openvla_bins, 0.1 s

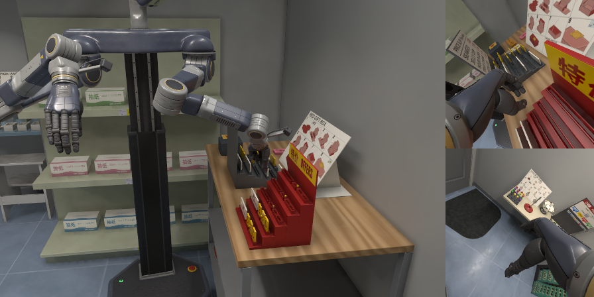R -366 -22 865, 0 94 35, 25 34 -90, 96, tips 15 -12 123, 21 106 124, 4 106 125, -13 107 122, -28 104 102. L 162 73 1325, 14 92 37, -2 38 -92, 13, tips 15 -33 124, 23 -61 125, 6 -61 126, -10 -41 66, -21 -40 59. Base. Camera 700, 1 -94 -35

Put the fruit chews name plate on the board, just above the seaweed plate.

128 128 128 128 128 128 255 128 128 128 128 128 128 128 128 128 128 128 128 128 128 128 130 124 142 125 109 121 34 128 128 128 128 128 128 128 128 128 128 128 128 128 128 128 128 128 128
